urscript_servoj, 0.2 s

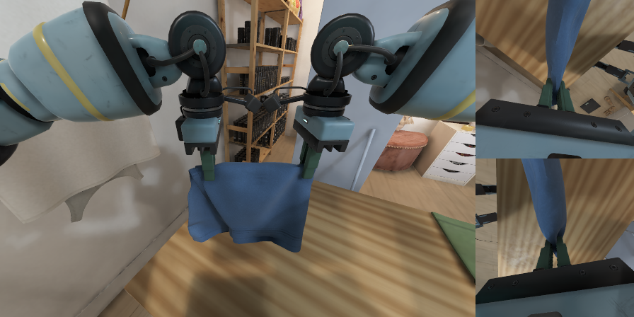R joints 147 32 -91 94 -66 102 -27, 493 -143 583, 0 0 -100, 100 4 0, 9. L joints 143 19 -84 89 -69 103 -16, 487 57 583, 1 0 -100, -100 -2 -1, 11. Torso joints 355. Base. Head 0 32. Camera 223 0 778, 85 0 -52, 0 -100 0
servoj([2.5701, 0.5526, -1.5798, 1.6433, -1.1541, 1.7740, -0.4746]) # right
rq_move(234) # right
servoj([2.4935, 0.3306, -1.4625, 1.5473, -1.2103, 1.8054, -0.2714]) # left
rq_move(231) # left
set_torso([0.355])
set_base([0.000, 0.000, 0.0000])
set_head([-0.0005, 0.5501])

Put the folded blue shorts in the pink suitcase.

servoj([2.5728, 0.5531, -1.5787, 1.6486, -1.1578, 1.7728, -0.4755]) # right
rq_move(243) # right
servoj([2.4948, 0.3241, -1.4663, 1.5385, -1.2064, 1.8144, -0.2689]) # left
rq_move(242) # left
set_base([-0.011, -0.008, -0.0953])
